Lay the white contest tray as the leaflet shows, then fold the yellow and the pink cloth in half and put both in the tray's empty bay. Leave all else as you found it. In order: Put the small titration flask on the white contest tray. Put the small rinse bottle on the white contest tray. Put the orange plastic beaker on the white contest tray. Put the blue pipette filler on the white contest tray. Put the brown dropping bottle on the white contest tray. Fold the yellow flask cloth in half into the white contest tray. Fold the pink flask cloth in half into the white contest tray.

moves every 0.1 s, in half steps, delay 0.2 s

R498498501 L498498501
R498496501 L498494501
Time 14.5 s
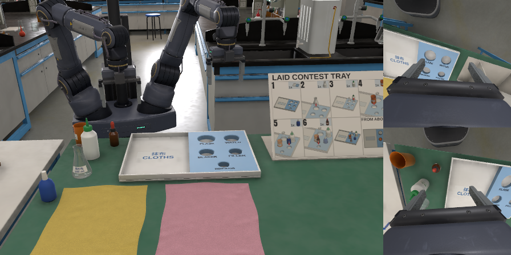C524 R437603541500600500597500524110e374529585 L529592566500600500597500524110e500527638

R498486501e500488500 L498486501e502488499
R497474502e500472500 L497474502e500472500
R497460502e500460500 L498460504e499460498
R498452501e500458500 L498452501e499458498
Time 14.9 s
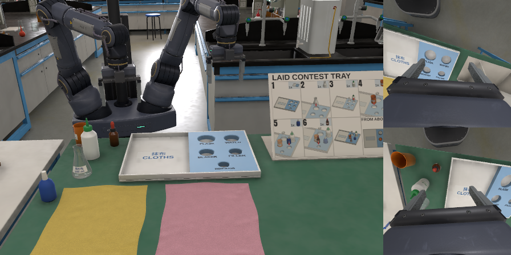C524 R437601541500600500597500524110e374528585 L529590566500600500597500524110e501526638

R498446501e500458500 L498446501e502458499
R498452501e500458500 L498452501e502460499
R498456501e500458500 L498456501e500458497
R498460501e502460499 L498458501e500460497
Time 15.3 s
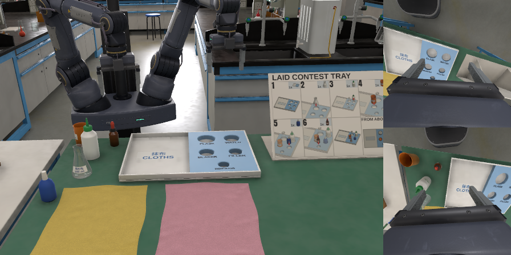C524 R437591541500600500597500524110e374519585 L529580566500600500597500524110e500517639

R498458501e502460499 L497458502e500460500
R498458501e500460500 L497458502e500460500
R500458503e499460498 L498456501e499460498
R498458501e499460498 L498456501e500460497
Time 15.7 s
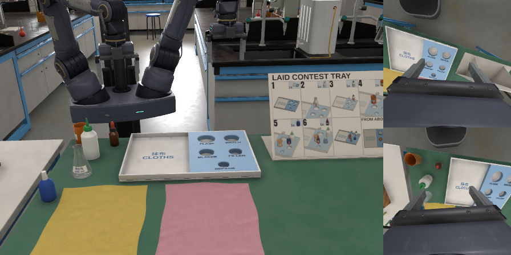C524 R437582541500600500597500524110e374510585 L529571566500600500597500524110e500508639

R497460502e502460499 L497460502e502460499
R497460502e502460499 L497462502e502460499
R498458501e500460500 L498458501e499458498
R498458501e502460499 L498456501e500458497
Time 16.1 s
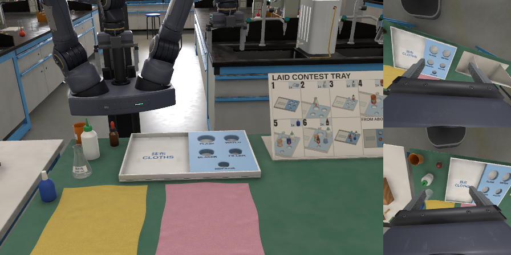C524 R437574541500600500597500524110e374501585 L529563566500600500597500524110e500499639

R498462501e502460499 L498462501e502460499
R498470501e502460496 L500470503e502460499
R497484502e500474497 L497482502e500474497
R497494502
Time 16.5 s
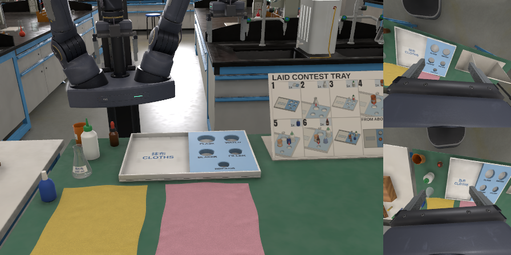C524 R437564541500600500597500524110e374492585 L529553566500600500597500524110e500490638

hold
hold
hold
hold
B501502499
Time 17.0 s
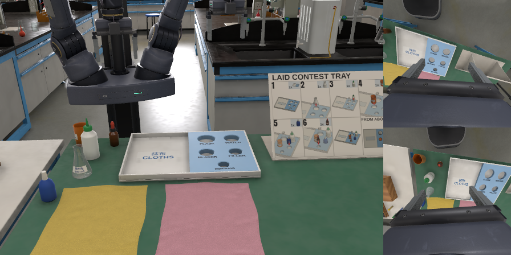C524 R437563541500600500597500524110e374489585 L529552566500600500597500524110e500487638

B504507497
B508515495
B513525492
B517533488
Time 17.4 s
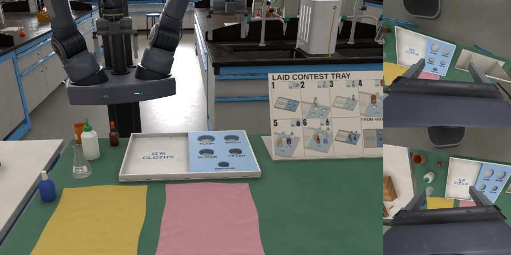C524 R438563540500600500597500524110e375489585 L530552564500600500597500523110e502487638

B521540485
B525546483
B528551482
B530555481
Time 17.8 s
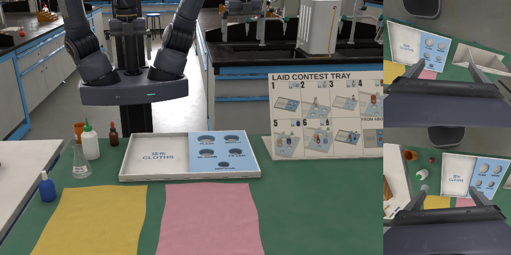C524 R451563535500600500598500520110e388489582 L544552556500600500598500520110e516487631

B531558479
B532559478
B532560478
B532560479
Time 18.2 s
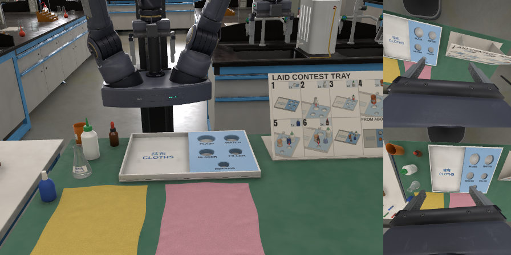C524 R471563526500600500599500514110e410489577 L565552541500600500599500514110e541487618

B530555480
B529553481
B525547483
B522541485
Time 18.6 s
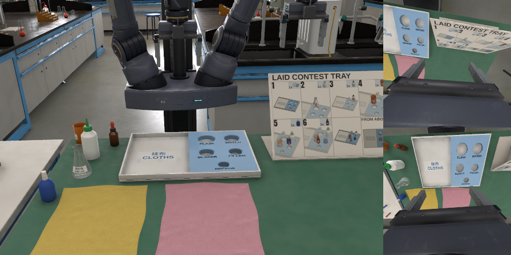C524 R489563516500600500600500508110e433489570 L583552526500600500600500508110e567487602

B519536487
B515528490
B510519493
B505509497
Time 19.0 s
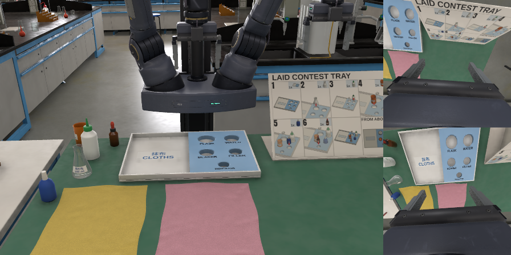C524 R504563507500600500600500503110e450489564 L599552511500600500600500503110e585487590

L494496505
hold
hold
hold
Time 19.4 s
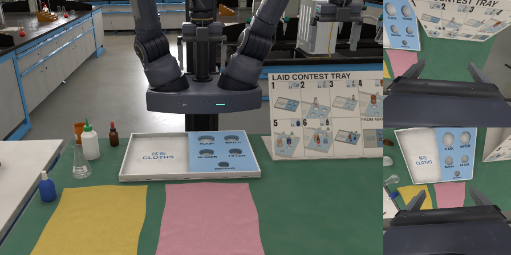C524 R506563505500600500600500502110e454489562 L601552509500600500600500502110e590487586

R482508499500498500497
R456518498 L497498502
R432530497500496500497
R418540495500494500500
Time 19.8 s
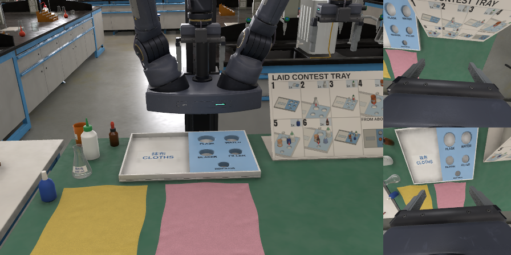C524 R504564505500600500600500503110e454489562 L602552509500600500600500502110e590487586

R410544494500492500497
R407544493500492500500
R404544493500494500497
R405546495500494500500
